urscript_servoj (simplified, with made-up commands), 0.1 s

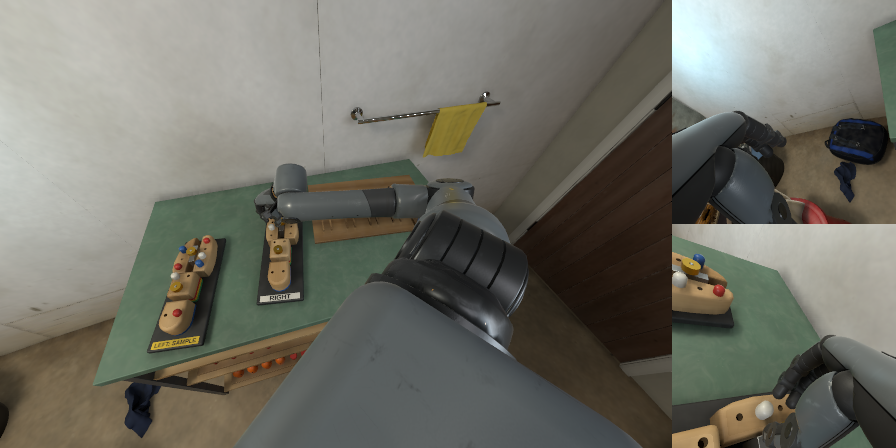R joints 6 65 -25 120 34 -59 45, 541 -304 95, 0 0 -100, 100 3 0, 25, tips 17 25 124, 25 66 125, 6 66 125, -13 40 66. L joints -10 63 45 133 75 -98 20, 415 444 356, 0 0 -100, -100 0 0, 96, tips 17 13 122, 29 -106 123, 6 -107 125, -18 -107 121. Torso joints 659. Base. Head -52 50. Camera 98 -61 629, 39 -51 -77, -79 -61 0
right: servoj([0.1045, 1.1349, -0.4384, 2.0963, 0.5933, -1.0279, 0.7910])
right: rq_move(189)
right: set_thumb([0.017, 0.025, 0.124])
right: set_index([0.025, 0.066, 0.125])
right: set_middle([0.006, 0.066, 0.125])
right: set_ring([-0.013, 0.040, 0.066])
left: servoj([-0.1688, 1.0955, 0.7812, 2.3146, 1.3080, -1.7151, 0.3460])
left: rq_move(0)
left: set_thumb([0.017, 0.013, 0.122])
left: set_index([0.029, -0.106, 0.123])
left: set_middle([0.006, -0.107, 0.125])
left: set_ring([-0.018, -0.107, 0.121])
set_torso([0.659])
set_base([0.000, 0.000, 0.0000])
set_head([-0.9112, 0.8734])

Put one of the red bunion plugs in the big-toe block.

right: servoj([-0.0932, 1.2722, -0.2637, 2.1841, 0.6938, -0.9464, 0.7578])
right: rq_move(194)
right: set_thumb([0.017, 0.026, 0.124])
right: set_ring([-0.013, 0.041, 0.066])
left: servoj([-0.1694, 1.0943, 0.7838, 2.3178, 1.3085, -1.7168, 0.3471])
set_base([0.000, 0.000, -0.0004])
